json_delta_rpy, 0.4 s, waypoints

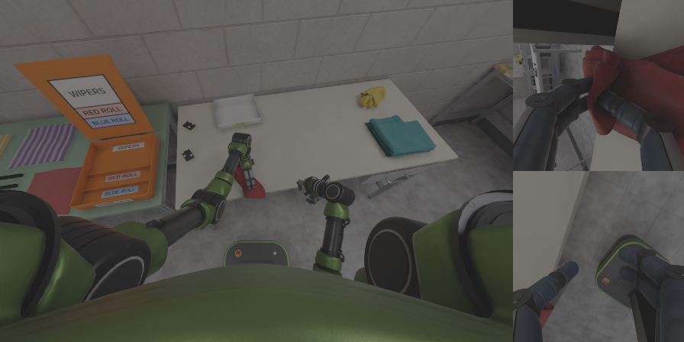R 382 -231 881, 14 2 -99, -75 -65 -12, 43, tips 0 -30 145, 12 29 147, -12 29 147. L 441 28 836, -82 -22 -53, 51 14 -85, 0, tips 0 6 144, 12 -11 149, -12 -11 148. Base. Head 0 62. Camera 98 -1 1645, 47 0 -88, 0 -100 0

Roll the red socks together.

{"right": {"position": {"x": -0.3, "y": 0.0, "z": 0.1}, "grip": 0.33, "thumb": {"thumb_x": 0.0, "thumb_y": -0.2, "thumb_z": -0.1}, "index": {"index_x": 0.0, "index_y": -0.5, "index_z": 0.5}, "middle": {"middle_x": 0.0, "middle_y": -0.7, "middle_z": -0.7}}, "left": {"position": {"x": -1.7, "y": -0.6, "z": 4.1}, "grip": 0.12, "thumb": {"thumb_x": 0.0, "thumb_y": 14.8, "thumb_z": 2.0}, "index": {"index_x": 0.0, "index_y": -9.7, "index_z": -1.9}, "middle": {"middle_x": 0.0, "middle_y": -9.6, "middle_z": -1.9}}, "base": {"forward": -0.2, "left": 0.0, "turn_left": 0.0}}
